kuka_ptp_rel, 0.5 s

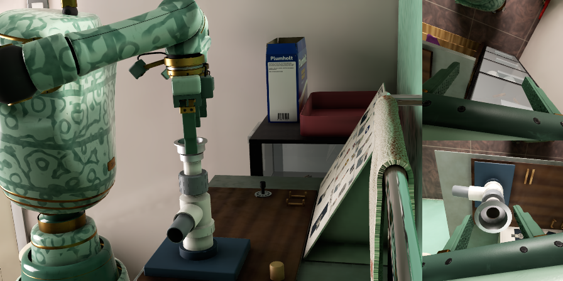R joints 118 74 -94 107 -126 126 158, 447 -404 249, 0 0 -100, -18 98 0, 70. L joints 105 53 -96 135 123 -104 115, 364 191 153, 0 0 -100, 0 100 0, 110. Torso joints 269. Base. Camera 634 -1375 514, -15 95 -26, 99 14 -6

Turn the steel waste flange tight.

R: PTP_REL {A1 3.13, A2 -0.07, A3 -4.26, A4 -0.14, A5 2.07, A6 -2.23, A7 -54.20}
L: PTP_REL {A1 -0.56, A2 -0.06, A3 -0.13, A4 -0.21, A5 -0.59, A6 0.21, A7 -0.22}
SET_torso({t1 2.6})
